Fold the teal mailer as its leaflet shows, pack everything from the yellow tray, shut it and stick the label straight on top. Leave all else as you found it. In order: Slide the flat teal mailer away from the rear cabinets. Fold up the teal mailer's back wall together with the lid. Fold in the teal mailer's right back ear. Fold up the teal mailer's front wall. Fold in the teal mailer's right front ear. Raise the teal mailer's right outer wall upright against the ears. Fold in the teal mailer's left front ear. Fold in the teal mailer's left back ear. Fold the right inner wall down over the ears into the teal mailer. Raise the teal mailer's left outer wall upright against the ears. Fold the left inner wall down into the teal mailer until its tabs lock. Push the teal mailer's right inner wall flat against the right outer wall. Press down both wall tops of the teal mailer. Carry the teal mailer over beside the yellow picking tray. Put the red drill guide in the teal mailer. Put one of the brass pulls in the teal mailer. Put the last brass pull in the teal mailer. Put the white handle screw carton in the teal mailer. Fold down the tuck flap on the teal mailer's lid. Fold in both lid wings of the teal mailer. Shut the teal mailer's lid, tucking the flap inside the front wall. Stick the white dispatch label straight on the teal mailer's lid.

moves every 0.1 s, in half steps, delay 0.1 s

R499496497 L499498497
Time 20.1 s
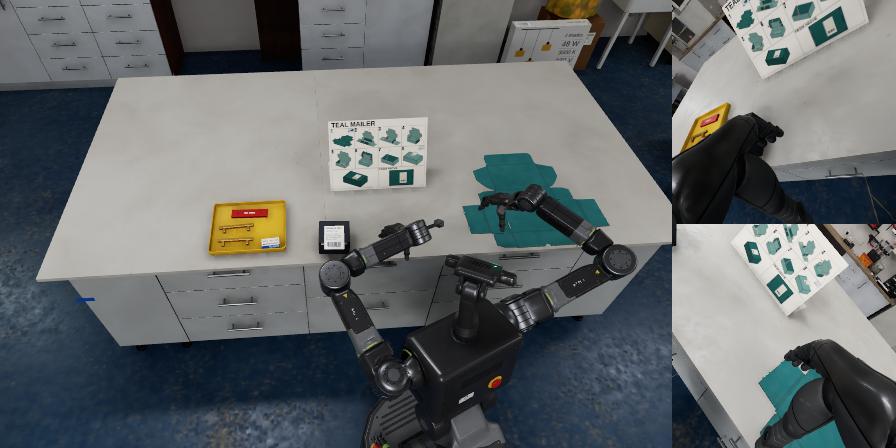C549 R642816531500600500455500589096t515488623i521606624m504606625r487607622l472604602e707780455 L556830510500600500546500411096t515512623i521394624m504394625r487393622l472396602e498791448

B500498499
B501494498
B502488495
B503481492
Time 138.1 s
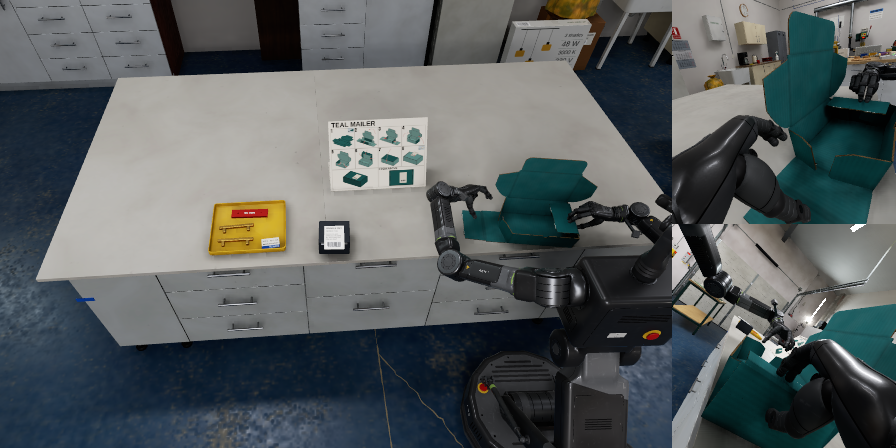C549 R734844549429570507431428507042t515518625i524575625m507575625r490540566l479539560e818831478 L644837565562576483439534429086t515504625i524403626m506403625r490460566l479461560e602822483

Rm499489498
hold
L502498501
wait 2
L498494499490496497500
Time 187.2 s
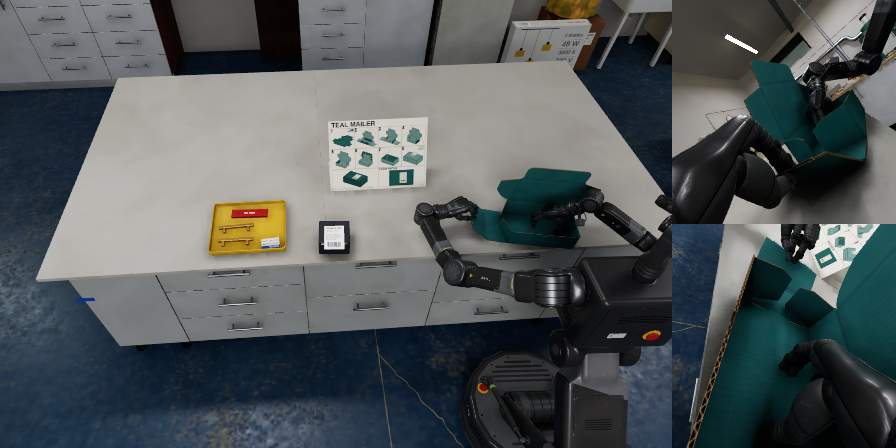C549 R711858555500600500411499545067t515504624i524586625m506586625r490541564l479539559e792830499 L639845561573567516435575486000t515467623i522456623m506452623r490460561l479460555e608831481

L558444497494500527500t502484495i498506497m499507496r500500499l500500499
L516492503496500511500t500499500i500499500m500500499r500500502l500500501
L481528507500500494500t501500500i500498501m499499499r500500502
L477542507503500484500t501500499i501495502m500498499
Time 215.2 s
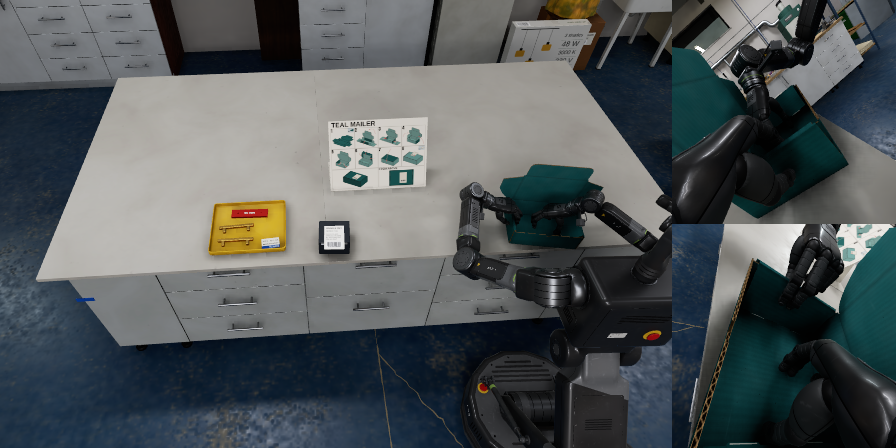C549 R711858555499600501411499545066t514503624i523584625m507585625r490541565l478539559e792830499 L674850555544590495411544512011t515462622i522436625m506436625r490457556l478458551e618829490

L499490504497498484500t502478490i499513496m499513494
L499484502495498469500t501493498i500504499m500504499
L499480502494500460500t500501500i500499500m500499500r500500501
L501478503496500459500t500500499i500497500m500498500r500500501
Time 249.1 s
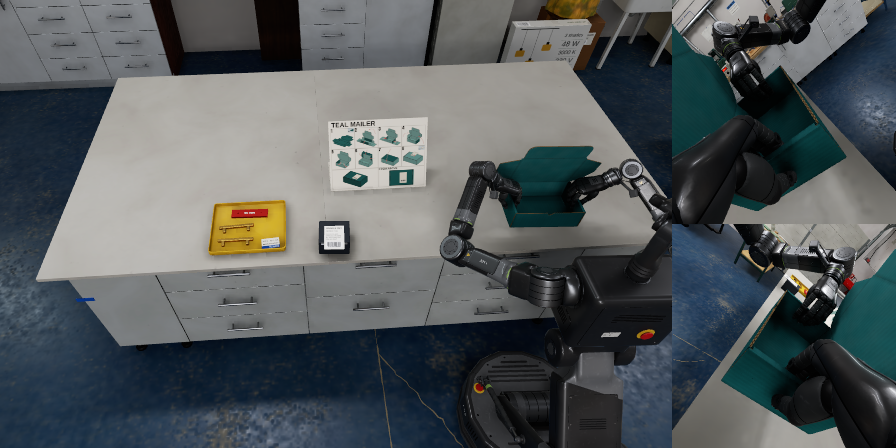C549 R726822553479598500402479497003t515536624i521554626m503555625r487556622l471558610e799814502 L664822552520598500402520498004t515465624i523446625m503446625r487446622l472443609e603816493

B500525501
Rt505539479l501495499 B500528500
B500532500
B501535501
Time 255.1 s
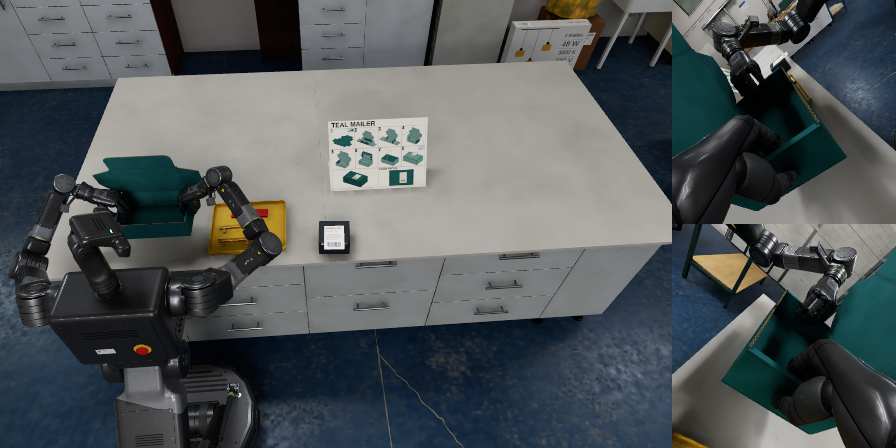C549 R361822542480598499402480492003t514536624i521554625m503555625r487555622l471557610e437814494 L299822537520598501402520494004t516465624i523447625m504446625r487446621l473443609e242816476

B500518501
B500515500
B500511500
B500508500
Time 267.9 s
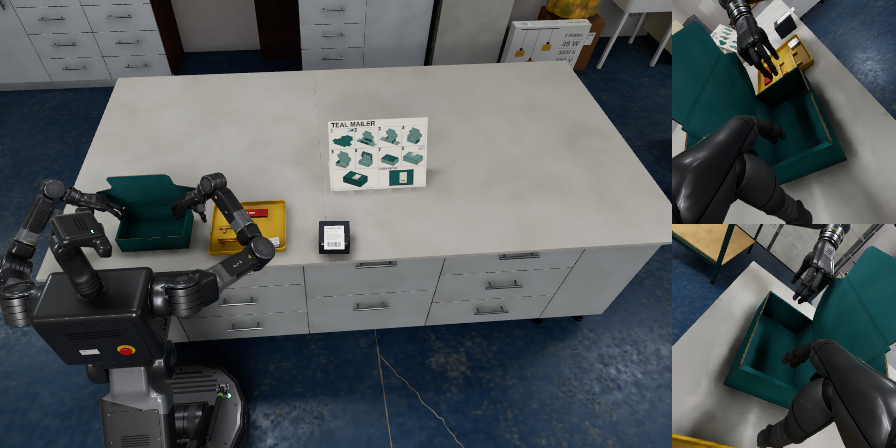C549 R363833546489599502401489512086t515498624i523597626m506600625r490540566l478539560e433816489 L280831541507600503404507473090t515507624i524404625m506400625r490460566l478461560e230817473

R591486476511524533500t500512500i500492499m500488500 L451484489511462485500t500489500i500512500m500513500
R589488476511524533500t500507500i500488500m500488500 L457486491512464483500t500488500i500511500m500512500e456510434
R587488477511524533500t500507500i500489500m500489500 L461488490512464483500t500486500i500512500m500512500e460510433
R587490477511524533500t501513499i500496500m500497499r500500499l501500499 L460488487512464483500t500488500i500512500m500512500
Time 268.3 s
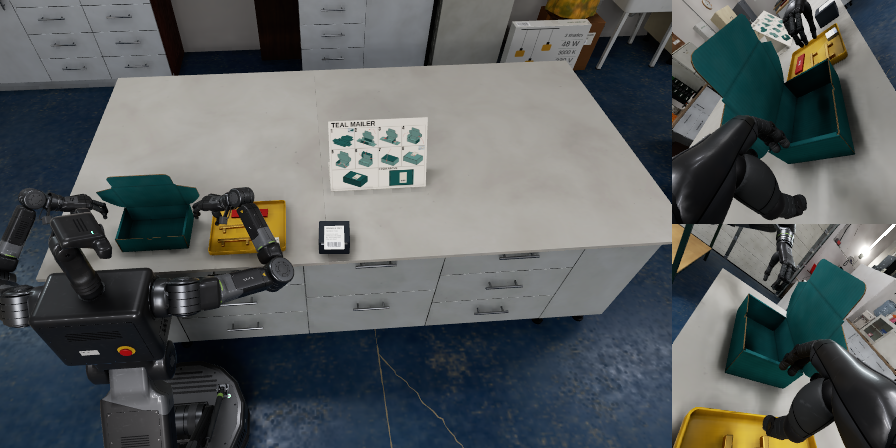C549 R380830542470594512410467527059t515510624i523584625m506585625r490540566l478539560e449819471 L271828539515598512415519451059t515492624i524418626m506416625r490460566l478461560e221819461

R587488475511524533500t500501500i500499500m500499500r501500500l501500500 L462488488514464483500t500489500i500512500m500512500
R586488474511524531500t500504500i500496500m500496500 L460488487514464481500t500490500i500506500m500512500
R576490478510522528500t499496500i500498500m500497500r500500501e526512412 L462488488514464481500t500491500i500506500m500505500
R565494480509518526500m500498500 L464490489512466483500t500497500i500503500m500504500
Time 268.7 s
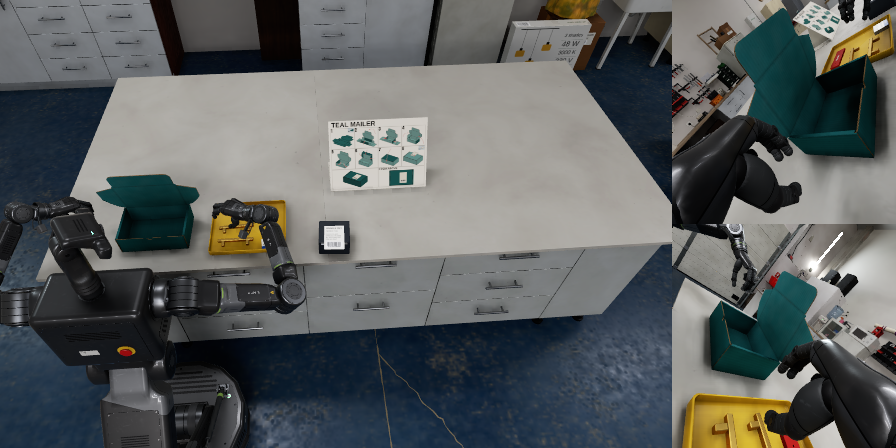C549 R396827538453584526425446538049t515516624i523579625m506580625r491540566l479539560e461819450 L264825538522594526433534434032t515478624i524431626m506431625r490460566l478461560e214821447

R541498490 L473494494508476488500t500497500
Rt500499500 L482496497506486494500t500497499i500502499m500502499
R502500501500500500500 L492498500503494497500t501490498i499505499m500505499r500499498l501500498
Lt500499500i500501500m500501500r500499500l501500500
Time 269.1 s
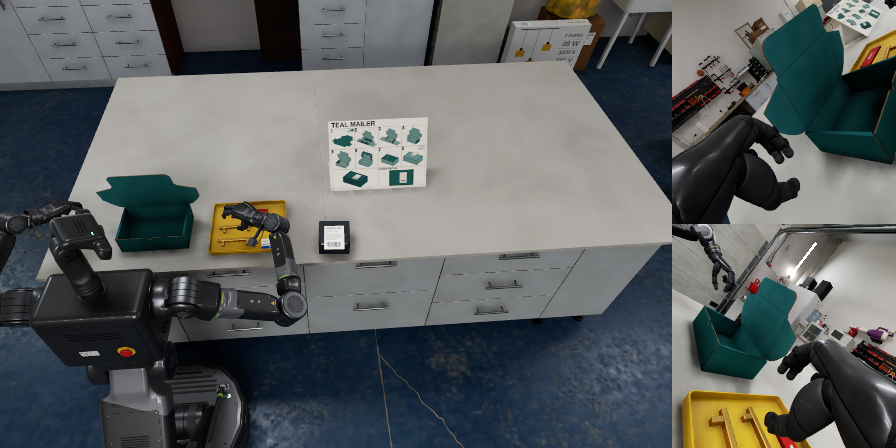C549 R403827536447579532432438540051t515514624i524579625m506579625r490540566l479539560e462822441 L259824537525591535446543427024t515473624i524434625m506434625r490460566l478461560e211822437

Lt500495499i500502500m500502500r500500499l500500499
Lt499504501i501497501m500498501r500500501l500500501
hold
Li500498500
Lm500499500
R497500501 L499500502
hold
R497500501
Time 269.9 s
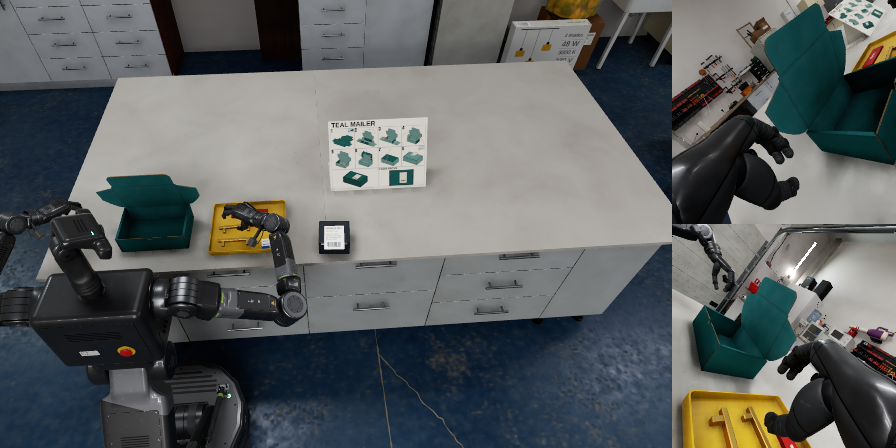C549 R403827536447579532432438540051t515514624i524579625m506579625r490540566l479539560e462823441 L259824537525590535447543427024t515473624i524434625m506434625r490460566l479461560e211822436

hold
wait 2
R497498501
R496494505501500504500
R492486512503502509500e496502505
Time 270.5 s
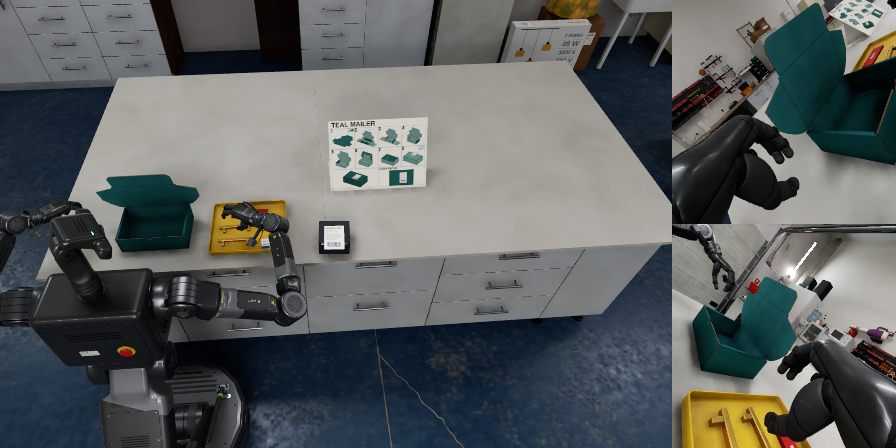C549 R402827536447579532432438540051t515514624i524579625m506579625r490540566l479539560e462823441 L259824537525590535447543427024t515473624i524434625m506434625r490460566l479461560e211822437

R487478521508504515500e496502507 L500500500
R484470531512508521500e496502513
R483464541514510528500e492508518
R483458553515514534500e488510524
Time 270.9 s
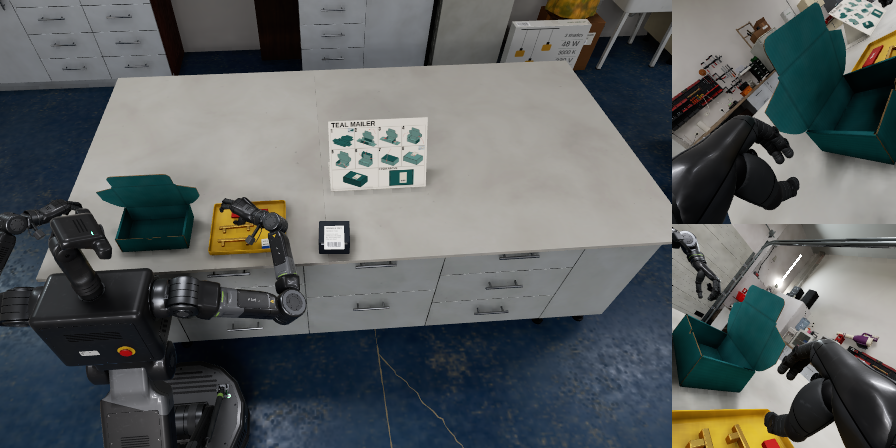C549 R400822541440570538441429538051t515514624i524579625m506579625r490540566l479539560e461823443 L259824537525590534447543427024t515473624i524434625m506434625r490460566l479461560e211822437

R489452563516520536500e485508529
R494454573513526540500e484510533
R501460582509532538500e482510536
R509470593503538539500e479508542
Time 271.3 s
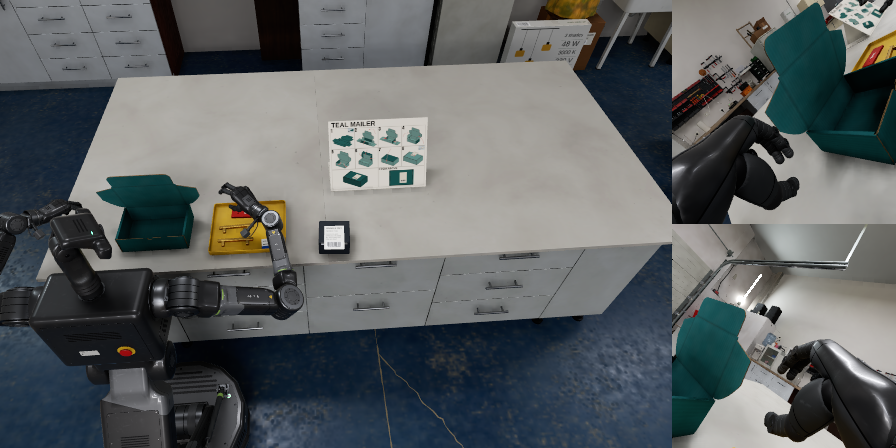C549 R397813555431550553467414538051t515514624i524580625m506579625r490540566l479539560e458825448 L259824537525590534447543427024t515473624i524434625m506434625r490460566l479461560e211822437

R515484599496542534500e478504543
R518506602486544531500e475502547
R518530602475546526500e474502550
R514552597465546518500
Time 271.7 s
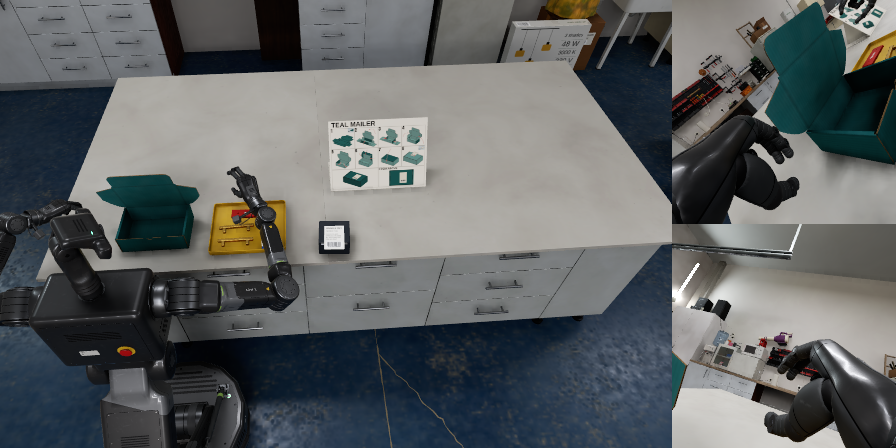C549 R401811575438538569499412547051t515514624i524580625m506579625r490540566l479539560e454825457 L259824537525590534447543427024t515473624i524434625m506434625r490460566l479461560e211822437

R507576584453542508500e473494552
R501590570448536500500e475486553
R501592551445530489500e478480550
R503584530443524480500e479478546
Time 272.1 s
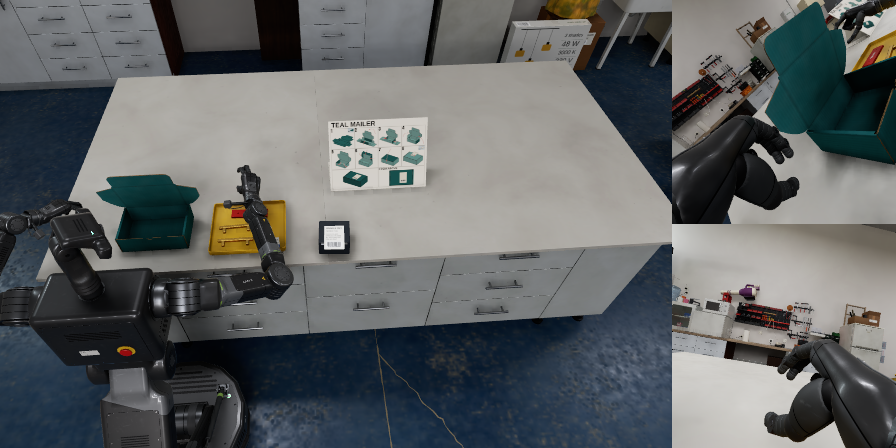C549 R403827591455557569518430570051t515514624i524580625m506579625r490540566l479539560e449824468 L259824537525590534447543427024t515473624i524434625m506434625r490460566l479461560e211822437

R503574509441516473500e483474541
R507552492446510471500e489472534
R515528479452504466500e495470528
R518508470458498468500e499470523
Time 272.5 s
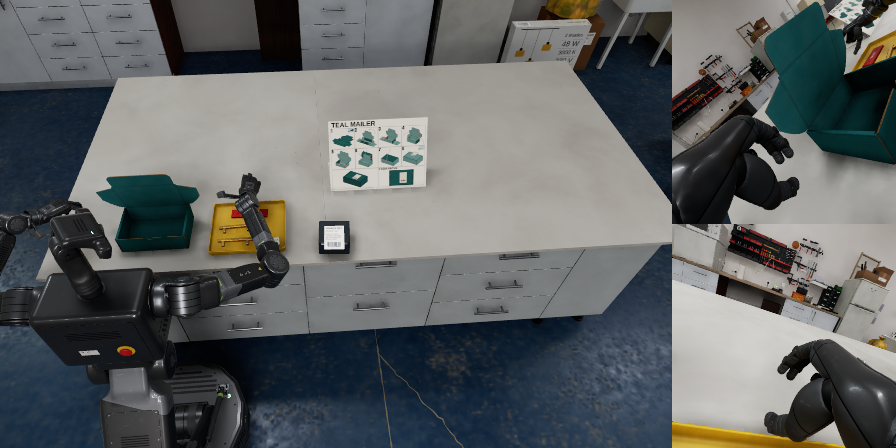C549 R405842592474585546517457589051t515514624i524580625m506579625r490540566l479539560e446819476 L259824537525590534447543427024t515473624i524434625m506434625r490460566l479461560e211822437

R516500463461494471500e500472519
R513498460462492473500e499474516
R509498459465488477500e500476515
R506494460470488482500e498480512
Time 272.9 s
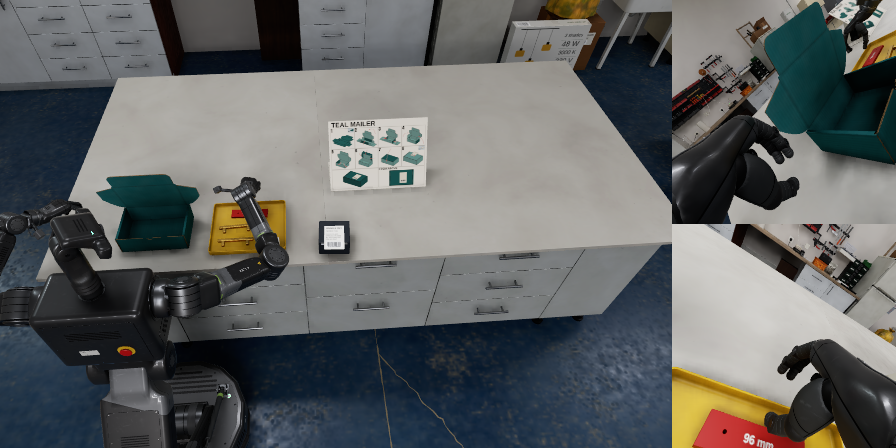C549 R408843584490597521506480598051t515514624i524580625m506579625r490540566l479539560e445814480 L259824537525590534447543427024t515473624i524434625m506434625r490460566l479461560e211822437

R505494464475488486500
R503492470480490490500
R501494475484492491500
R501494484
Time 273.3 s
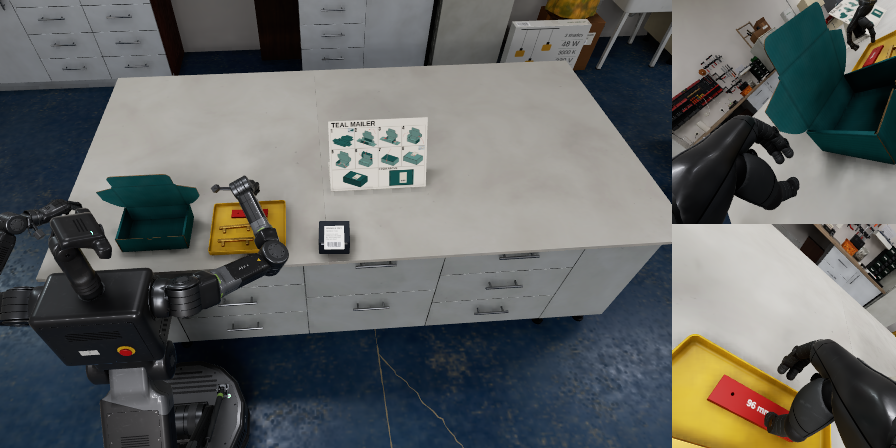C549 R409842577498600504497496600051t515514624i524580625m506579625r490540566l479539560e445811482 L259824537525590534447543427024t515473624i524434625m506434625r490460566l479461560e211822437

R500496492496498499500
hold
hold
hold
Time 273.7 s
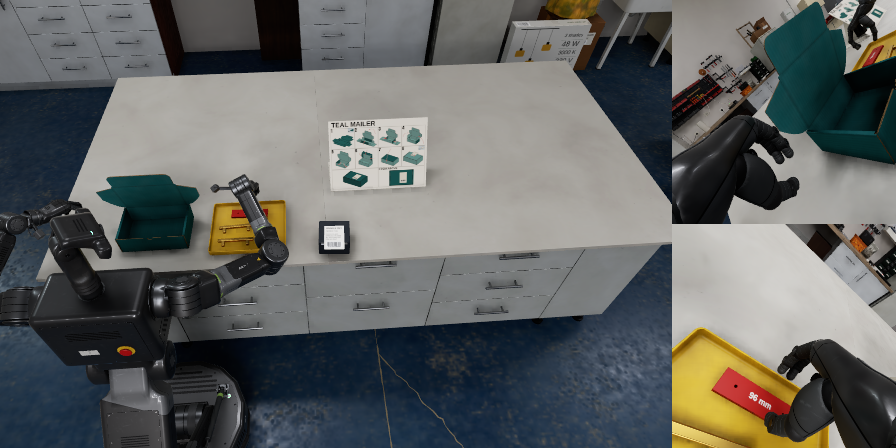C549 R409842576500600501496499600051t515514624i524580625m506579625r490540566l479539560e446810482 L259824537525590534447543427024t515473624i524434625m506434625r490460566l479461560e211822437

hold
hold
R501496498
R501496496
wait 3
R503536497t500499500i500502500m500502500
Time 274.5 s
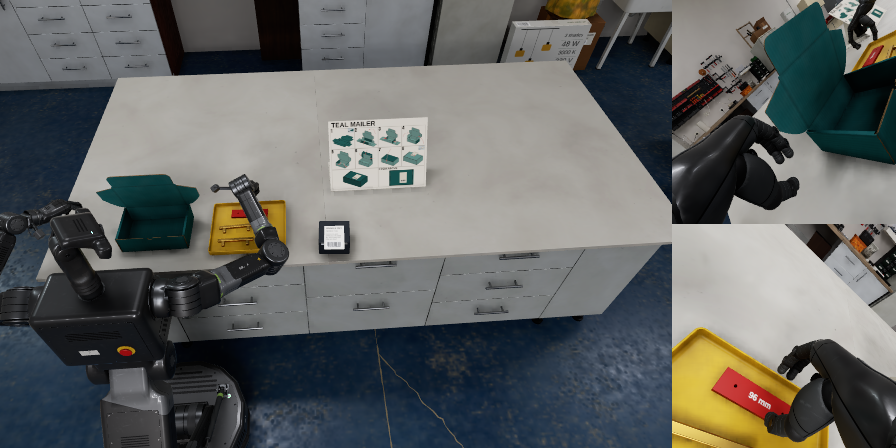C549 R409842576500600501496499600051t515514624i524580625m506579625r490540566l479539560e446810482 L259824537525590534447543427024t515473624i524434625m506434625r490460566l479461560e211822437

R506572495499500497500
R504584493
R503562497
R501538498
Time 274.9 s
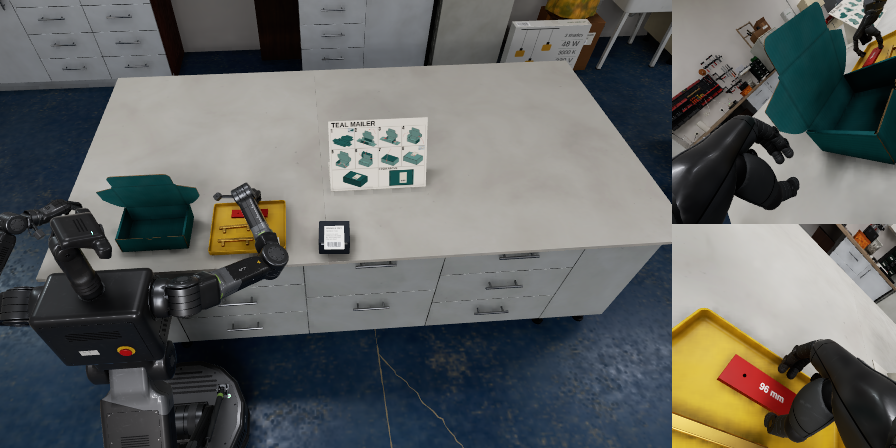C549 R410854575501600500496500600053t515513624i524581625m506581625r490540566l479539560e445813480 L259824537525590534447543427024t515473624i524434625m506434625r490460566l479461560e211822437

R499522497
hold
hold
Rt501503500i500497500m500498500
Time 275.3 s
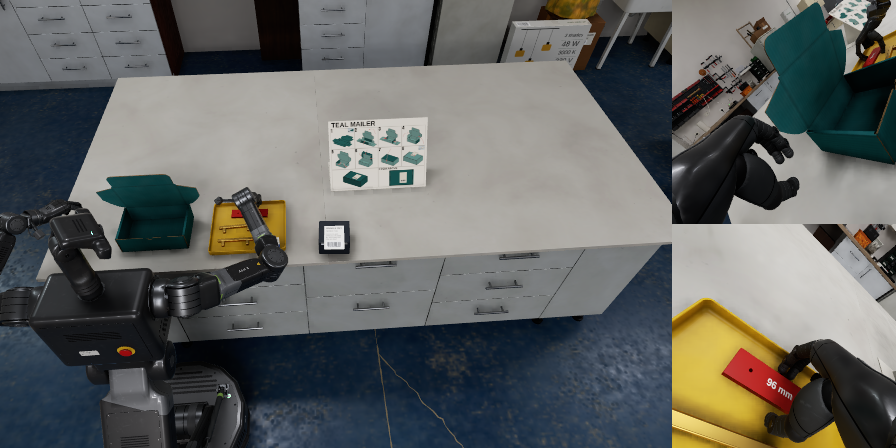C549 R410858575501600500496500600052t514513624i524581625m506580625r490540566l479539560e445816479 L259824537525590534447543427024t515473624i524434625m506434625r490460566l479461560e211822437

Rt501505500i500495500m500496500
hold
Ri500495500m500496500
Rt500505500i500495500m500496500
Ri500495500m500496500
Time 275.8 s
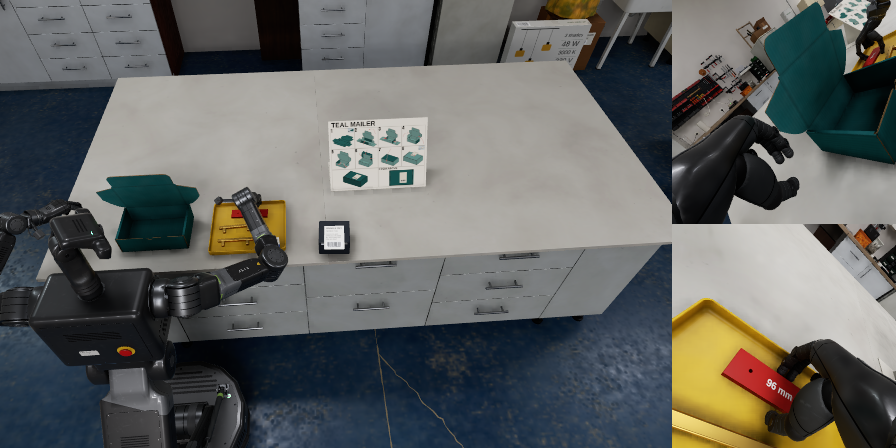C549 R410858575501600500496500600045t515516624i524576625m506576625r490540566l479539560e445816479 L259824537525590534447543427024t515473624i524434625m506434625r490460566l479461560e211822437

Ri500495500m500496500
Rt500505500i500495500m500496500
Ri500495500m500496500
Rt501505500i500495500m500496500
